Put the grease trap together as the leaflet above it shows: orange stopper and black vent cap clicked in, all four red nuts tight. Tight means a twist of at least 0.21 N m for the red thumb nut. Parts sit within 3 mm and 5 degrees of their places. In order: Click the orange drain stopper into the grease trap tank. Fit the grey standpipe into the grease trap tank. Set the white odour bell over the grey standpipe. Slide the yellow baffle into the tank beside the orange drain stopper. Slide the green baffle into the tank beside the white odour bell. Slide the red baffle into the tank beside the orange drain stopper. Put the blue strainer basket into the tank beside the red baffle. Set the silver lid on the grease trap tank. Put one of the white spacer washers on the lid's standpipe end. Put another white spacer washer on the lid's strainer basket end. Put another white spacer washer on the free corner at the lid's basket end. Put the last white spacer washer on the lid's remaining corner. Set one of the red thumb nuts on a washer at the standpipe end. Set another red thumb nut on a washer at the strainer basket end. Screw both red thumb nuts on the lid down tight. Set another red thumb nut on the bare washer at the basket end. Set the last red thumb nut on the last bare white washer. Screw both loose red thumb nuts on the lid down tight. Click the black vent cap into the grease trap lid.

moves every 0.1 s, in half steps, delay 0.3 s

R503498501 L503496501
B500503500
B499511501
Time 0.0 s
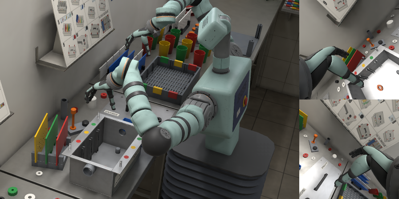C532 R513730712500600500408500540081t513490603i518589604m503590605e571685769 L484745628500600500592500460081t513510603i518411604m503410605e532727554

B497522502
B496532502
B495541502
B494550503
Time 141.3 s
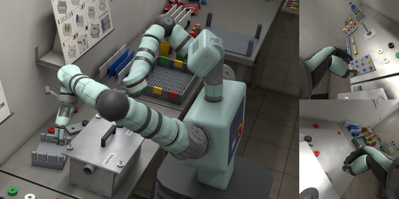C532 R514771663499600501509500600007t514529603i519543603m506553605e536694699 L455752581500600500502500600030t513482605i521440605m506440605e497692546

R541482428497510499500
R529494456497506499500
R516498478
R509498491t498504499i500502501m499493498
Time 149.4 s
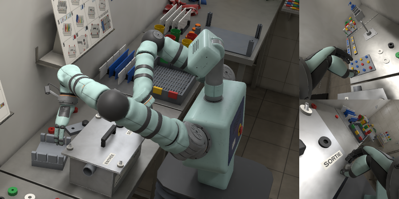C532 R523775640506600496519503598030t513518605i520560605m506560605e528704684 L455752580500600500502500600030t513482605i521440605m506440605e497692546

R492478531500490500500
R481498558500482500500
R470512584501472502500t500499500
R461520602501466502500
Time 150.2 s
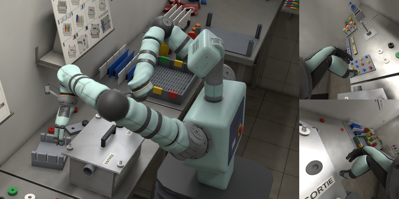C532 R514773665506600498491503600039t513514605i520565605m506565605e538695703 L455752581500600500502500600030t513482605i521440605m506440605e497692546

R459530612502462504500
R458530610502462504500
R459532612500462504500
R459532612500462504500
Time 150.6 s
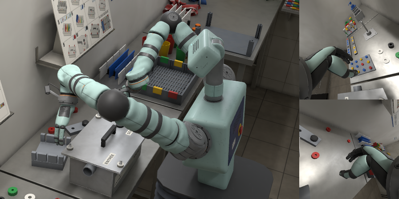C532 R505779686505600499466502594039t513514605i520565605m506565605e545696716 L455752581500600500502500600030t513482605i521440605m506440605e497692546

R459532612500462504500
R458532610500462504500
R457534611500462504500
R457536611500464504500
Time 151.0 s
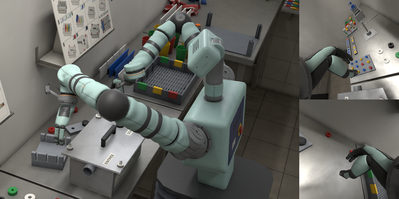C532 R495788714503600500437502578039t513514605i520565605m506565605e559705735 L455752581500600500502500600030t513482605i521440605m506440605e497692546

R459536607500464504500
R463534601500466504500
R469530582502474504500
R479526554501482502500
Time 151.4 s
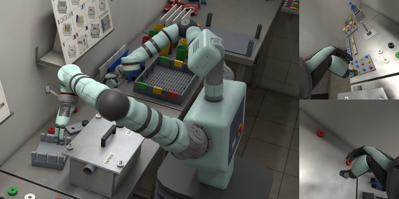C532 R486795735502600500420502560039t513514605i520565605m506565605e565712742 L455752581500600500502500600030t513482605i521440605m506440605e497692546

R488516529499490503500
R496504509
R500498500501498502500
hold
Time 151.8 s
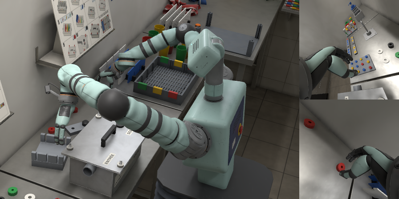C532 R480802751501600500410501544039t513514605i520565605m506565605e565720745 L455752581500600499502500600030t513482605i521440605m506440605e497692546

hold
hold
hold
hold
R503496496
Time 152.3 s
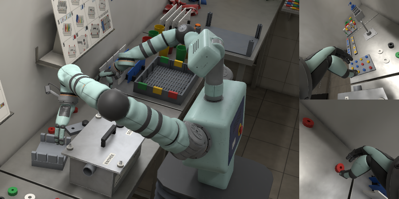C532 R480803752500600500410500543039t513514605i520565605m506565605e565721745 L455752581500600500502500600030t513482605i521440605m506440605e497692546

hold
R501496497
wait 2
R502510499
R502522499
R502526499
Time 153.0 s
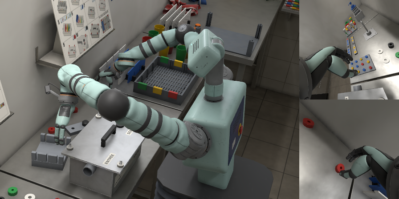C532 R480803751500600500410500543039t513514605i520565605m506565605e565721745 L455752581500600500502500600030t513482605i521440605m506440605e497692546

R502524499t500503500i500498500m500498500
R504522498t500505500i500495500m500495500
R504518498t500505500
R502508499t500505500i500495500m500495500
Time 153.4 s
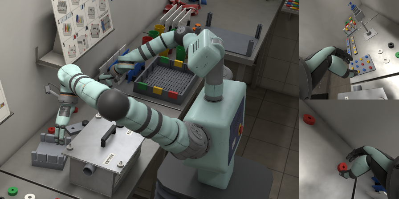C532 R479808752500600500410500543039t513514605i520565605m506565605e563724745 L455752581500600500502500600030t513482605i521440605m506440605e497692546

Rt500504500i500496500m500495500
Rt500504500i500496500m500495500
Rt500505500i500496500m500495500
Rt499500500i500496500m500501500
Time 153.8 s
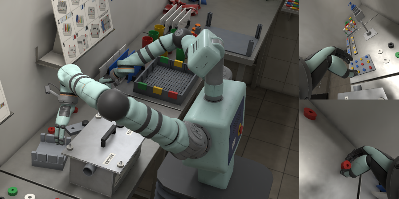C532 R480811752500600500410500543028t513519605i520559605m506560605e563726745 L455752581500600500502500600030t513482605i521440605m506440605e497692546

Ri500497500
Rt500509497m500496498
Rt502518495i499495498m499491497
R504494498t502513497i499497499m499494499 L502494499t500502500i499497500m500497500
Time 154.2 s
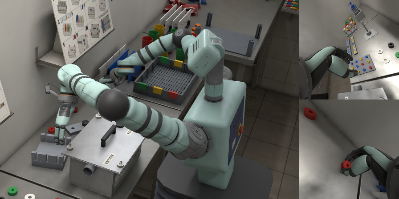C532 R480811752500600500410500543024t513520605i520556605m506558606e563726745 L455752581500600500502500600030t513482605i521440605m506440605e497692546

R505478497i499495498m500493498 L506480503501506502500t500504500i499495500m500495500
R509458495t501512497m500492498 L514468513501516502500
R527436488t500514496i499493498 L519472544500528500500
R546416485 L522484581500538500500
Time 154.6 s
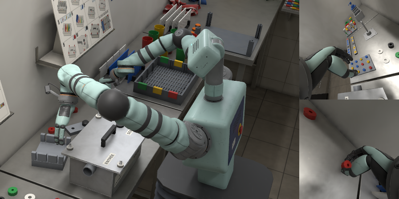C532 R480811752500600500410500543022t513523604i520556605m505558605e563726745 L455751581500600500502500600031t513483605i520439605m506439605e498692546

R560408482t500515496m500492497 L524494610500542500500
R570406479t500517495i499492498m500490496 L520502623502540499500e476506583
R571404476499502498500t501519494 L517508627502538499500
R571402472t501520494i499491498m499489496 L515514628502536499500
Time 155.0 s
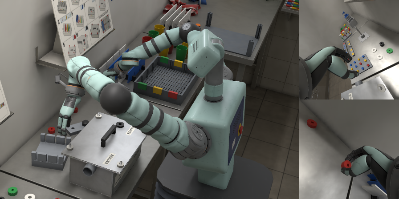C532 R485798750500600500410500544021t514523604i520555605m505557605e571717746 L458747591500600500522500598038t512486605i520435605m506435605e499688551

R568400466 L517520627502532499500
R563400465 L519524626503530501500
R553404463 L519530621503530501500
R544410463 L520536620503530501500
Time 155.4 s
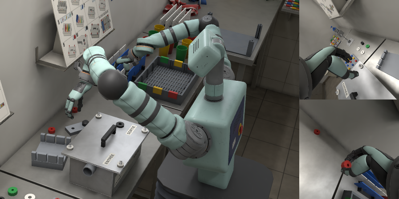C532 R500777745499600500410499544021t514523604i520555605m506557605e591709748 L462749619500600499549501587039t512486605i520435605m506435605e495689571

R532432470 L523546617503528501500e507552598
R518458479 L525556611503526501500e509562590
R509478486 L530568604503524501500
L533578593503524501500
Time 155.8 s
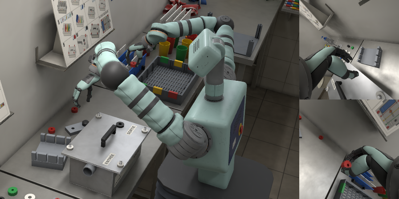C532 R513755737499600500410499544020t514523604i520555605m505557605e606707747 L467757651500600499570501572039t513486605i520435605m506435605e496698599

L538590577503522501500
L543600561503518501500
L543606538503514501500
Rt500519494 L541606517503510501500
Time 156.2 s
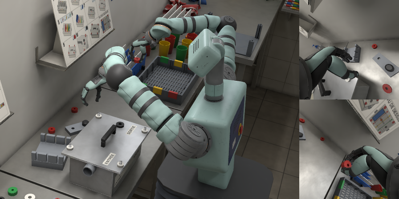C532 R514752735500600500410500544020t514523604i520555605m505557605e607707746 L473771671500600499581500559039t513486605i520435605m506435605e500708613

L530586502503506501500
L518556495
L508528494502502499500e496528500
hold
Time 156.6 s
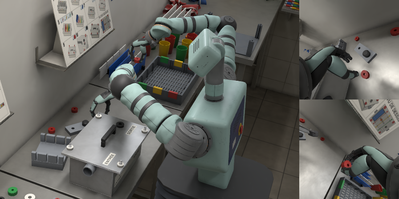C532 R514752735500600500410500544020t513523604i520555605m505557605e607707746 L483797681500600499587500549039t513486605i520435605m506435605e503726623

L501498497
hold
hold
hold
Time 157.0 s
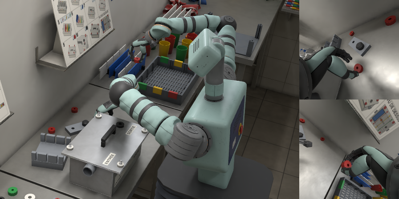C532 R514752735500600500410500544020t513523604i520555605m505557605e607707746 L484802681500600500588500548039t513486605i520435605m506435605e502729623

hold
L500496496
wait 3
L500510496
L499524494501500502500
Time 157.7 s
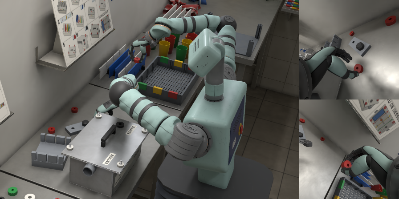C532 R514752735500600500410500544020t513523604i520555605m505557605e607707746 L484802680500600500588500548039t513486605i520435605m506435605e502729623

L500526496
L503524496t500495500i500502500m500503500
L503522496t500493500i500505500m500505500
L501518497m500505500
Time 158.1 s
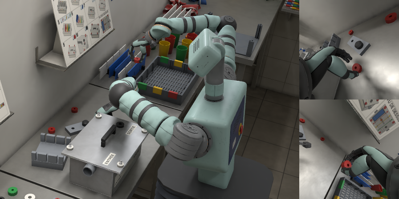C532 R514752735500600500410500544020t513523604i520555605m505557605e607707746 L484807680500600500588500548039t513486605i520435605m506435605e502732623

Rt499519494i498491497 L501510497t500494500i500505500m500505500
Lt500495500i500505500m500506500
Lt500495500i500505500m500506500
Lt500500499i500502500m500500499
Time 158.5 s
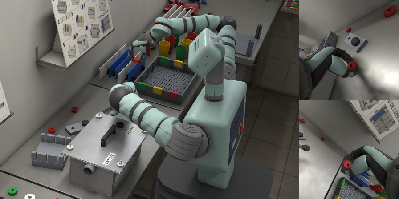C532 R514752735500600500410500544020t513523604i520555605m505557605e607707746 L484811680500600500587500548027t513480605i520440605m506440605e502736624

Lt501491497i500502499m500503498
Lt501483495i499506498m499507497
Lt502478493i499509498m499510497
Lt502480494i499510498
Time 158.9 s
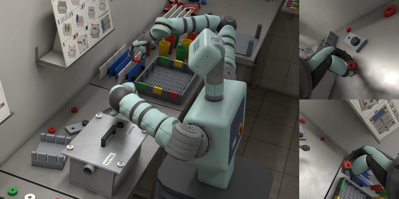C532 R514752735500600500410500544020t512523604i519554605m505557605e607707746 L484811680500600500588500548024t513479605i520442605m506442605e502736624

hold
Li499510497
hold
hold
